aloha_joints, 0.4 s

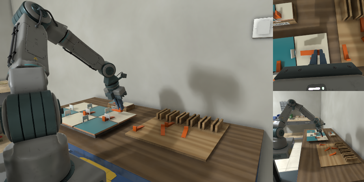R joints -66 44 -58 112 -123 -31 157, 573 177 914, 37 -2 -93, -3 -100 1, 7. Torso joints 504. Base. Camera -132 -457 1202, 78 59 -21, 60 -80 -2
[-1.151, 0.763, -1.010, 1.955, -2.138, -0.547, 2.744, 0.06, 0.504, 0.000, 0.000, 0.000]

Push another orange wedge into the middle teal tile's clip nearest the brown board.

[-1.135, 0.810, -0.956, 1.921, -2.089, -0.527, 2.734, 0.00, 0.504, 0.000, 0.000, 0.000]
